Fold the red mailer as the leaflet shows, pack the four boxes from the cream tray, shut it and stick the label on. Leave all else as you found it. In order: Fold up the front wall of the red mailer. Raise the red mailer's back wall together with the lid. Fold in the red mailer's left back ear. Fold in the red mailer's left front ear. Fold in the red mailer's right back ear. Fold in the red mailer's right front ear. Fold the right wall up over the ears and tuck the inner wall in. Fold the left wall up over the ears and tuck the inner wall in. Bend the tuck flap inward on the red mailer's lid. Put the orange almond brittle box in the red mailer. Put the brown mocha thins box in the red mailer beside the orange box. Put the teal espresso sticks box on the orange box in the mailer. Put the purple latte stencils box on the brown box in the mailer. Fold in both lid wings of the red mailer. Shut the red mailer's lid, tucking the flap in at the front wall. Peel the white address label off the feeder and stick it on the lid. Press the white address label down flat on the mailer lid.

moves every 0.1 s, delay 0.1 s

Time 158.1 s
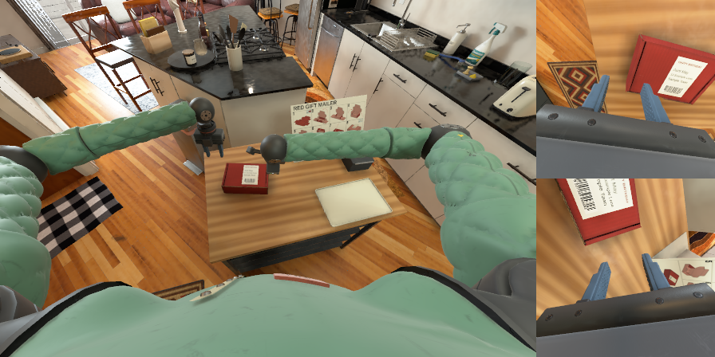C555 R506650373501591542502458591050e630592344 L440650387500600491600500497050e340586315 E497554

R501500501
hold
hold
R502498497
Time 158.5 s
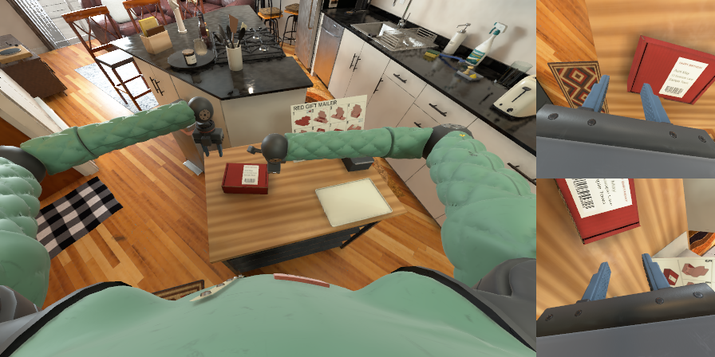C555 R506650373501591542502458591050e631592343 L440650387500600491600500497050e340585314 E497554

R503499497 L502499498
L503499499
hold
hold
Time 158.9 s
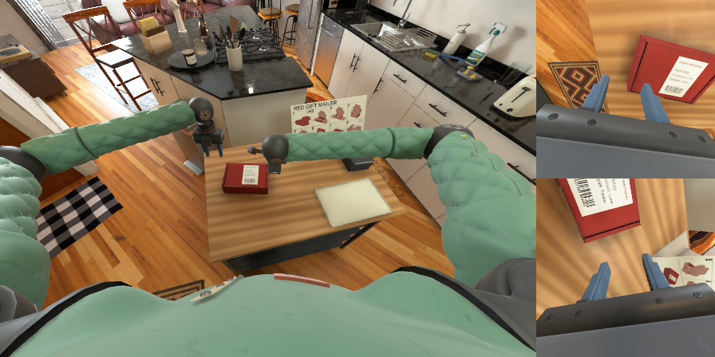C555 R506650373501591542502458591050e631592344 L440650387500600491600500497050e340586315 E497554

hold
hold
hold
hold
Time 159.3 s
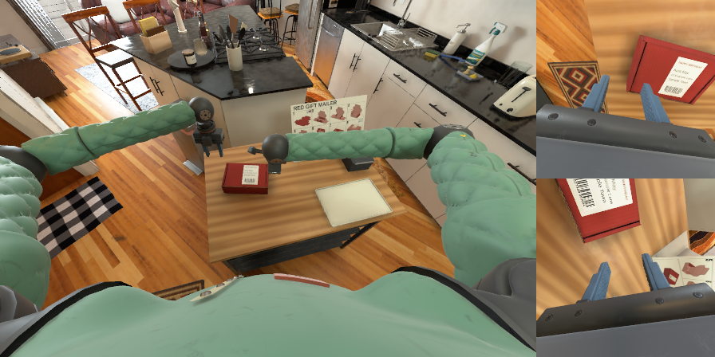C555 R506650373501591542502458591050e631592343 L440650387500600491600500497050e340586315 E497554

hold
hold
hold
hold
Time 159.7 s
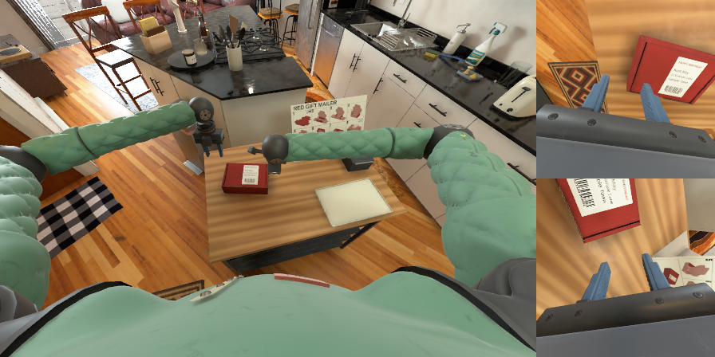C555 R506650373501591542502458591050e631592343 L440650387500600491600500497050e340586315 E497554

hold
hold
hold
hold
